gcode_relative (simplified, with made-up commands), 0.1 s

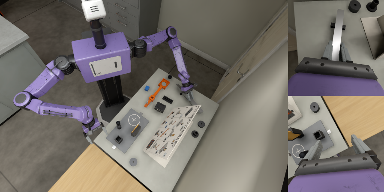R 509 -169 165, 48 13 -87, 25 -97 0, 94. L 400 594 40, 68 18 -71, 25 -97 -1, 24. Base. Camera 812 -30 1166, -43 20 -88, 33 94 5

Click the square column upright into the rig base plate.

T2 G91 G1 X-0.6 Y-0.3 Z6.0 A0.0 B0.0 C0.0 S0.3
